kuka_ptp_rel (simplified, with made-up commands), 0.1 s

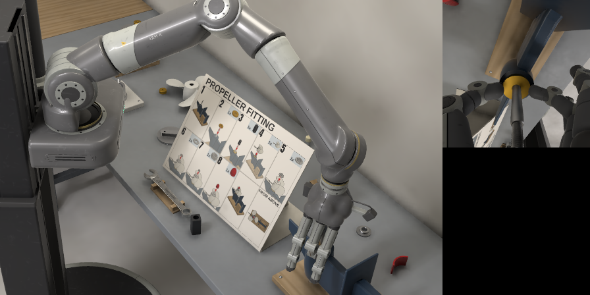R joints -5 58 -49 82 26 72 52, 644 -269 150, 0 -1 -100, -57 -82 1, 37, tips 0 -31 159, 30 95 176, 0 29 160, -30 96 176. Torso joints 822. Base. Camera 318 -1370 1308, 6 78 -62, 100 -3 5

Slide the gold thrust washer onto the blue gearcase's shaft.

PTP_REL {A1 0.03, A2 0.07, A3 0.03, A4 -0.05, A5 0.04, A6 -0.03, A7 0.01}
GRIP(22.3)
SET_thumb({thumb_x 0.0, thumb_y -12.0, thumb_z 5.6})
SET_middle({middle_x 0.0, middle_y 18.4, middle_z 8.9})
